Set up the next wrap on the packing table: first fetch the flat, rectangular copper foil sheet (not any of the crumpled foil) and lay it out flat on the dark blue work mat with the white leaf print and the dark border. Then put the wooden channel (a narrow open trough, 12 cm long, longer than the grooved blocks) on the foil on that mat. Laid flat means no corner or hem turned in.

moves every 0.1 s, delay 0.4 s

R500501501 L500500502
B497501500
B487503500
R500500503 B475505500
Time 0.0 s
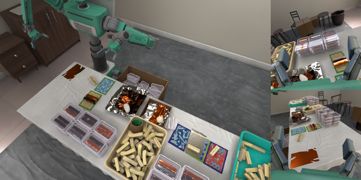C553 R314700516567514427427530439116e300620592 L454683450448520417417508555116e540715538

B463507499
B453509499
B445511499
B440512499
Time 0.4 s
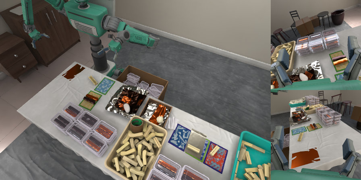C553 R316701518567514427427530439116e302620594 L455683452448521417417508555116e542715540

B438513499
B438513500
B440512500
B446511499
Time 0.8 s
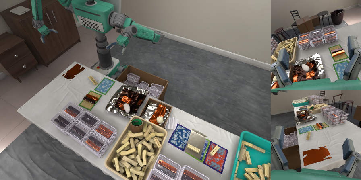C553 R330700536567514427427530439116e314620609 L470683469448520417417508555116e554716555

B454509499
L497500500 B464507500
B475504500
B488502500
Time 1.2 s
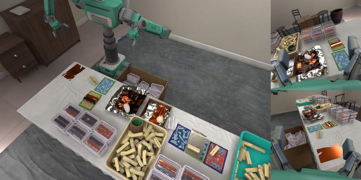C553 R348700556567514427427530439116e332620630 L488683490447520417417508555116e572715575

hold
hold
hold
hold
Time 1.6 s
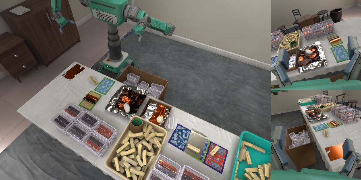C553 R357700568566514427426530439116e342620643 L496683501447520418417508555116e583715587

hold
hold
hold
hold
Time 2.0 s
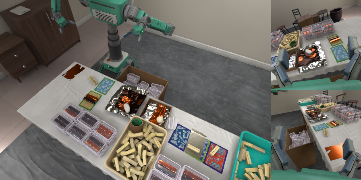C553 R356700568567514427427530439116e343620644 L496682500447520418417508555116e583715588

hold
Re488501507
Re471503518
Re461506524
Re460510526
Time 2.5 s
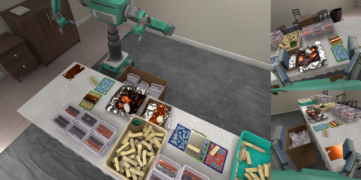C553 R357700567567514427427530439116e343620644 L496683500447520418417508555116e583715588

Re461514525
Re462517524
Re463519523
Re466522521
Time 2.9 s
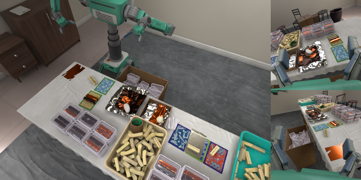C553 R357700567566514427427530439116e332621651 L496683500447520418417508555116e583715588

Re468525520
R500501502e470527519
Re472529517
Re474530515
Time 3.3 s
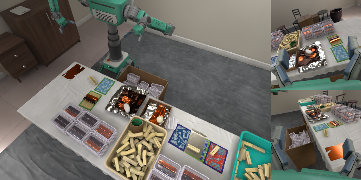C553 R357700567566514427427530439116e315628662 L496682500447520418417508555116e583715588

Re477530513
Re480529512
Re483528510
Re486527508
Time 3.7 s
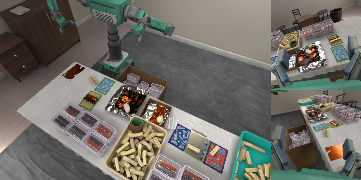C553 R357700568566514427426530439116e302640671 L496683500447520418417508555116e583715588

Re488525506
Re490524504
Re491522504
Re493520503
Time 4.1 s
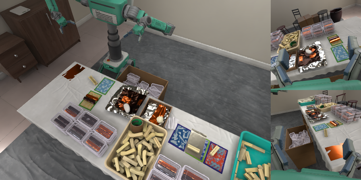C553 R357700568566514427426530439116e293653677 L496683500447520418417508555116e583715588

Re494518503
Re495517502
R500501500500500500460e497512499 L498501501500499500460
R500504497501502500460e499507495 L493504500501498500460
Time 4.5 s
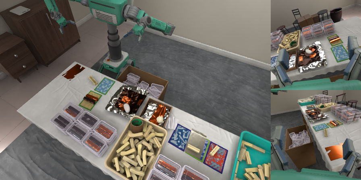C553 R357700568566514427426530439116e288663680 L496683500447520418417508555116e583715588

R500509493503504502460e500503492 L485510499503496500460
R501516487506506503500e500505486 L476516498506493501460
R501521481509509504460 L468521496508489501460
R502526476510512505460 L461526495509487501474
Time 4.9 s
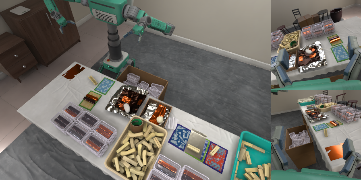C553 R357701567566514427426530439116e286670681 L496683500448520417417508555116e583715588

R502528474511513505469 L456529495509486501500
R502529474512513505500 L455530495510485501500
R502529474512513505500 L455530495511485502500
R503529474511514506500 L456530495511485502500
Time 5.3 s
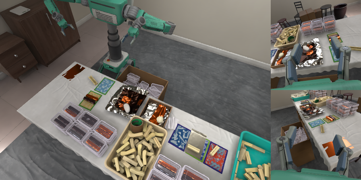C553 R357707561559523422420531449076e286672675 L486689499456527414411503546056e581705579

R503528473511514506500 L456530495510485502500
R503529474512513506500 L455529495510485501500e425473460
R503529474512513506500 L455529495511485501500e425486466
R503528474511514506500 L455530496511486502500e427492474
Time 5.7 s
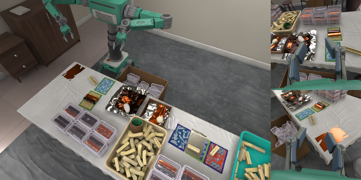C553 R358719549541541419410532471045e288678661 L467702495475539411403496526043e564676556

R503528475511514506500 L455530496510486502500e430499480
R502528476512513506500e534494459 L456529496510486502500e432508484
R501525478512513506500 L455529495510486502500
R501522482511513506500 L456529495510486502500
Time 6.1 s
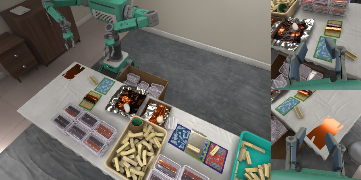C553 R359731537521558421404527494045e296678643 L448715492494552415400492502043e532663539

R501522485511512505500 L458528496510486501500
R500523485510511505500 L464525497510486502500
R499527484507509504500e529519475 L471524497510486502500
R498534483505507503500e526527478 L478523496509488502500
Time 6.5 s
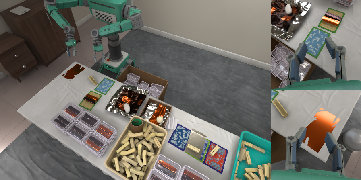C553 R360743525501572431403518518045e310676626 L428728490510565425403491478043e503665532

R496537483505506502500e526530480 L483526495507490502500
R496536485505505502500e526528483 L486533492505492501500
R496530489504505503500e523526487 L491538491505493501500
R497521493502504502500 L497537491505493501500
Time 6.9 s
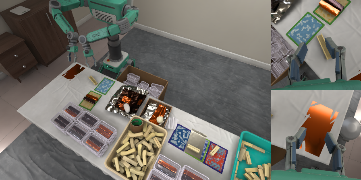C553 R360753518485581443407508535045e323679614 L412740488524576440410494456043e480674532

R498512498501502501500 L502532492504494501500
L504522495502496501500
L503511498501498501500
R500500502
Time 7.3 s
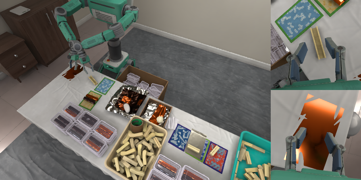C553 R359769511478585452410501543045e334690607 L406754484531582452418498443043e467685534

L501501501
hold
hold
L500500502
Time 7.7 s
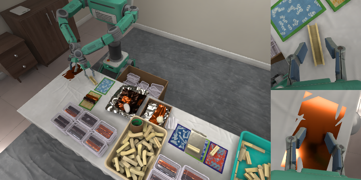C553 R358772510476585453411500545045e336693606 L407764481533585458422500438043e464692535

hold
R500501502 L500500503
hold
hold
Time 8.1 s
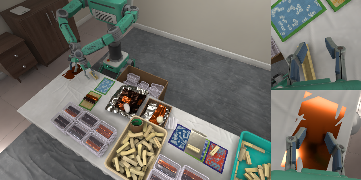C553 R358772510476585453411500545045e336693606 L407764481533585458422500438043e464692535

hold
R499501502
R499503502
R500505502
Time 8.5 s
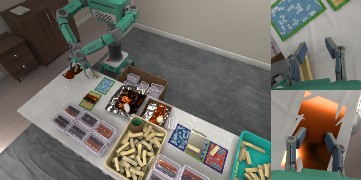C553 R358772510476585453411500545045e336693606 L407764482533585458422500438043e464692535

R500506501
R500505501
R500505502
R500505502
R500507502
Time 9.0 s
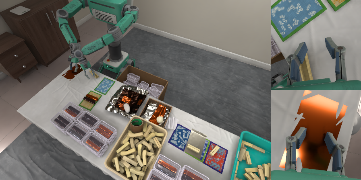C553 R358773510476585453411500545045e336693606 L407764481533585458422500438043e464692535

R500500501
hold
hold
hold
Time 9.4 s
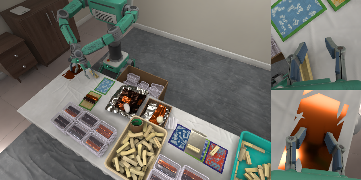C553 R358774510476585452411500545045e336694606 L407764482533585458422500438043e464692535

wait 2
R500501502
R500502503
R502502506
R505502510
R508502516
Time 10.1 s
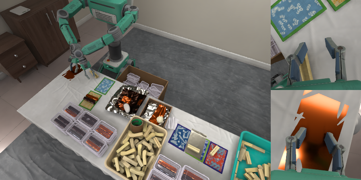C553 R358774510476585453411500545045e337694606 L407764481533585458422500438043e464692535

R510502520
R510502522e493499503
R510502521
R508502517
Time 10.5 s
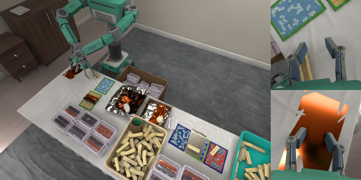C553 R360774512476585452411500545045e336693606 L407764481533585458422500438043e464692535

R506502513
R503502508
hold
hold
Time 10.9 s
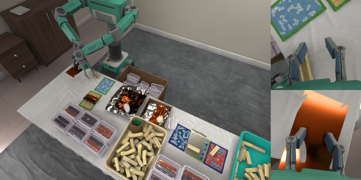C553 R364774521476585452411500545045e332690608 L407764482533585458422500438043e464692535

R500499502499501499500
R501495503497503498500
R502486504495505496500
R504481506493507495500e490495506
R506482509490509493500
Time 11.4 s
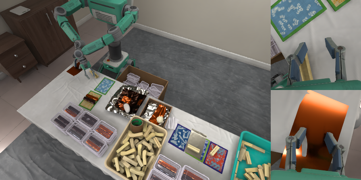C553 R365774523476585452411500545045e332689608 L407764481533585458422500438043e464692535

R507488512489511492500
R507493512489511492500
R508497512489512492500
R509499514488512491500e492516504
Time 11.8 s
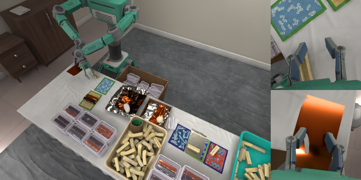C553 R366769524477582448414508551045e329686610 L407764482533585458422500438043e464692535

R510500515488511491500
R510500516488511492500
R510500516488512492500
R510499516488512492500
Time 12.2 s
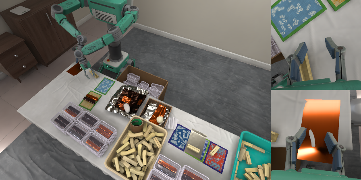C553 R370765529477576439426528561045e325687612 L407764482533585458422500438043e464692535

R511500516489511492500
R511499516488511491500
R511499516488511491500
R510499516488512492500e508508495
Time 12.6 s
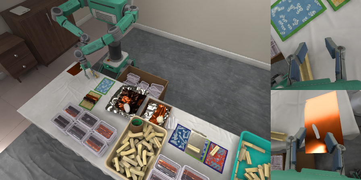C553 R374764535475567430442548566045e322693614 L407764482533585458422500438043e464692535

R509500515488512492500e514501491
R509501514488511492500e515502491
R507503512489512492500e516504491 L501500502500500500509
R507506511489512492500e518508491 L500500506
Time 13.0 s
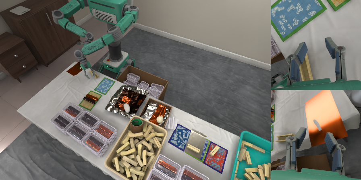C553 R379764542471557423461566564045e323700614 L407764482533585458422500438043e464692535

R507509510489512492500e518507491 L500500511500499501500
R505514508488511492500e521505490 L500500520501499501500
R503518506488511492500e524507490 L500501528502499501500
R501520504488512491500e525510491 L500500532502498501500
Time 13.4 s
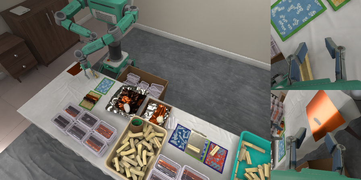C553 R382764548464548420481580556045e329701610 L407764482533585458422500438043e465692535

R500520502489512491500e523512493 L500501532502497502500
R498517499490510493500e518509495 L499506525502498501500
R496512497492508494500e515505496 L500512515
R492509491495505496500e511496496 L500516508
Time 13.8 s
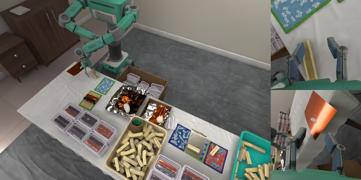C553 R384770551455538419500590543045e338704606 L407764489532586460422500437052e467691534

R489506485e508490496 L500517503
R487502482e506484496 L500515501
R487500482e504484497 L500511501
R489498486e502488498 L500505501500500501500
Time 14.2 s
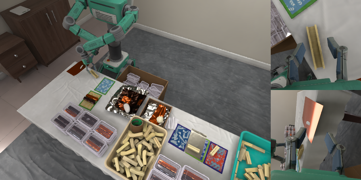C553 R384777550447531421516595527045e347708603 L407767500532587463424500435052e468691533

R492499490e498495500
R496500495
R498500499
L499500502
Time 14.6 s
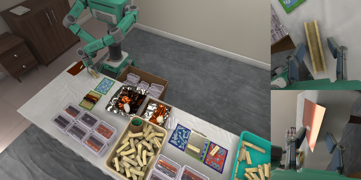C553 R379778542446531422517595525045e350702601 L407773500532587463424500435052e467694534

hold
hold
hold
R500500501500500500460 L500500501500500500466
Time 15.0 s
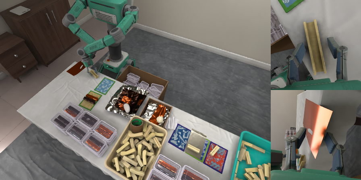C553 R376778539446531422517595526045e350700601 L407773500532587463424500435052e468694533

R500500501500500500460
R500501501500500500460
hold
R499501502500500500460
R499500502500500500478
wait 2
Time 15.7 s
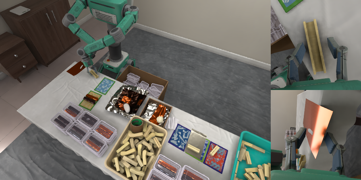C553 R376778539446531422517595526042e350700601 L407773500531587463424500435052e468694533

hold
hold
R500500501500500499500 L501498501
R500499500502500498500 L502492501
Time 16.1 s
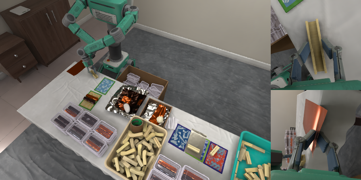C553 R376778539446531422517595526003e350700601 L407773500532587463424500435028e468694533

R499496500505500497500 L504482499
R498493500508500494500 L506471497
R498491499511500492500 L507469497500504500500
R498489499514500491500 L507475497499511499500
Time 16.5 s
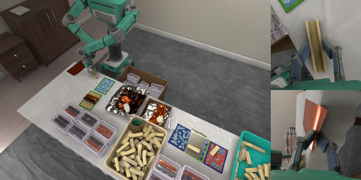C553 R376777539446532422518595527003e349700601 L407773500532587463424500435028e468694533

R498487499516500489500e479480508 L507481497499515499500
R497485497516500489500e479480509 L506483497499517500500
R496483496515500489500e481482509 L506482497499518500500
R496480495515500489500e483483509 L506482497499518500500
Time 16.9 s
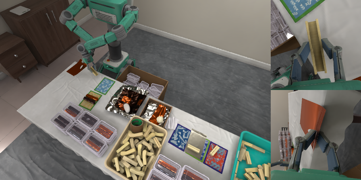C553 R376774539450547428527588539003e345694602 L410761498529587461421499439028e472687532

R495479494515500489500e483485510 L506484498499518500500
R493476492515500489500e487488508 L504484498499518500500
R490470488514500491500e491486507 L502484499499518499500
R486461483510500493500e493485507 L501485500499518499500
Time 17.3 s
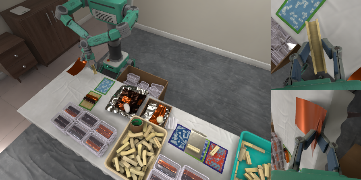C553 R375767537459570442540571558003e337685606 L413753497519587453408499461028e481680530

R483456481508500494500e496487505 L500487501499519500500
R480454480507500495500e499489503 L500488501499519501500
R480455480506499496500e503490501 L499489501499518500500
R480454481505499497500e507489499 L497489502499518500500
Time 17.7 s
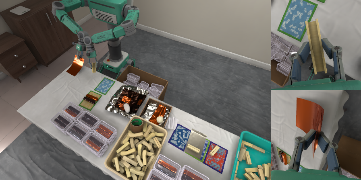C553 R371755532471586458549551571003e331678610 L414746495506586449401499488028e491675529

R480454483503500498500e509490498 L497489503500518500500
R479453485502500499500e511490497 L497489503499518500500
R480456487502500499500e513491496 L496490503499518500500
R482461489502500499500e515492495 L496490503499518500500
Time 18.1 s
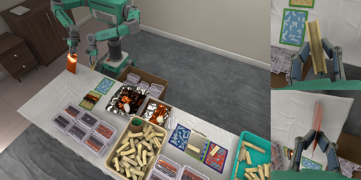C553 R363735523478592467552540576003e330672612 L414741495491585448401499516028e500673530

R486471492501500499500e514495495 L496491504499517500500
R491481495 L497492504499515500500
R495490498 L497494503500512500500
L498496502500507500500
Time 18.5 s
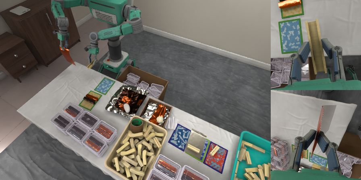C553 R354715516480594471553535578003e334666611 L412736496477584452409500542028e506671530

R498500502500500500500 L499498502500504500500
L499499502
hold
hold
